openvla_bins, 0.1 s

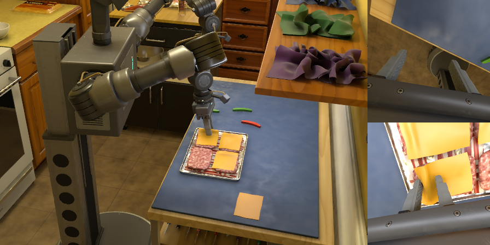R 95 27 1659, 18 87 46, -22 49 -84, 26. L 104 -242 1985, -1 86 51, -2 51 -86, 80. Base. Camera 916, 1 -86 -51

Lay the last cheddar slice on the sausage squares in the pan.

128 119 121 128 128 128 60 128 128 128 128 128 128 186 128 128 128
